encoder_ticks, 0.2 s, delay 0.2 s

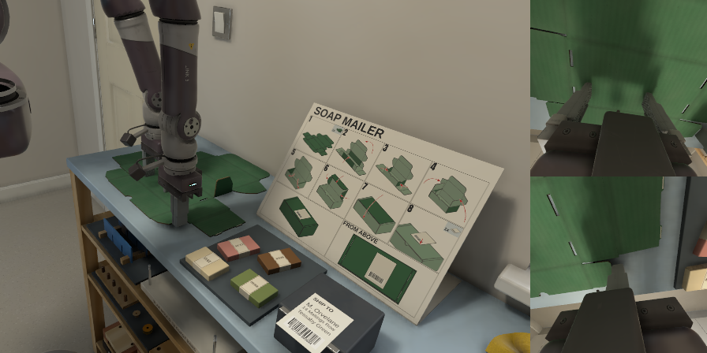R joints -4 49 37 92 -2 1 6, 383 -165 20, 1 0 -100, 0 -100 0, 0. L joints -22 62 24 76 0 18 20, 447 36 15, 0 0 -100, -2 -100 0, 93. Torso joints 810. Base. Camera 0 -763 479, 66 62 -43, 72 -69 11
2000,2607,2469,3100,2031,2061,2114,0,1803,2749,2325,2914,2050,2254,2281,93,810,0,0,2048

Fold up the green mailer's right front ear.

1993,2609,2472,3093,2030,2061,2123,0,1803,2764,2324,2903,2044,2256,2287,94,809,0,0,2048
